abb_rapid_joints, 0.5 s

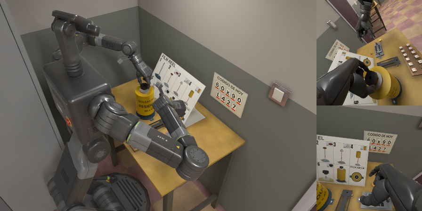R joints 54 58 -71 138 28 -73 108, 393 -133 212, 14 47 -87, 95 -31 -1, 44, tips 15 7 125, 15 87 126, 7 43 74, -10 40 66, -21 39 59. L joints 81 56 -88 117 94 -52 -19, 388 123 221, 0 0 -100, -25 97 0, 22, tips 14 -23 124, 15 -76 126, 6 -45 63, -10 -42 57, -22 -41 51. Torso joints 381. Base. Camera -234 -826 1097, 45 59 -67, 79 -61 0
T_ROB_R: MoveAbsJ [54.0,58.3,-71.0,137.9,28.4,-72.8,108.1], vmax, fine, tool0;
T_ROB_R: g_MoveTo 43.8;
T_ROB_R: Set_thumb [15.2,6.5,124.5];
T_ROB_R: Set_index [15.1,87.2,125.7];
T_ROB_R: Set_middle [6.6,43.4,73.7];
T_ROB_R: Set_ring [-9.6,40.1,66.0];
T_ROB_R: Set_little [-21.0,39.2,59.5];
T_ROB_L: MoveAbsJ [81.3,55.8,-88.1,116.6,94.2,-51.7,-18.7], vmax, fine, tool0;
T_ROB_L: g_MoveTo 22.5;
T_ROB_L: Set_thumb [14.2,-22.8,124.1];
T_ROB_L: Set_index [14.8,-76.1,125.5];
T_ROB_L: Set_middle [6.4,-44.5,62.8];
T_ROB_L: Set_ring [-9.7,-41.8,56.7];
T_ROB_L: Set_little [-21.8,-41.4,51.4];
Set_torso [381.0];
Set_base [0.0,0.0,0.0];

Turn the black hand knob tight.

T_ROB_R: MoveAbsJ [54.0,58.4,-71.0,138.0,28.3,-72.9,108.2], vmax, fine, tool0;
T_ROB_R: g_MoveTo 44.2;
T_ROB_R: Set_thumb [15.2,6.6,124.5];
T_ROB_R: Set_index [15.1,87.4,125.7];
T_ROB_R: Set_middle [6.6,43.4,73.8];
T_ROB_R: Set_ring [-9.7,40.4,65.3];
T_ROB_R: Set_little [-20.7,39.2,59.1];
T_ROB_L: MoveAbsJ [79.8,43.1,-84.0,97.3,117.8,-78.7,-74.8], vmax, fine, tool0;
T_ROB_L: g_MoveTo 7.5;
T_ROB_L: Set_thumb [16.9,-45.1,118.1];
T_ROB_L: Set_index [18.2,-50.3,119.3];
T_ROB_L: Set_middle [6.4,-44.1,63.3];
T_ROB_L: Set_ring [-10.2,-42.4,56.2];
T_ROB_L: Set_little [-21.4,-41.0,51.5];
Set_base [-0.3,0.1,0.0];
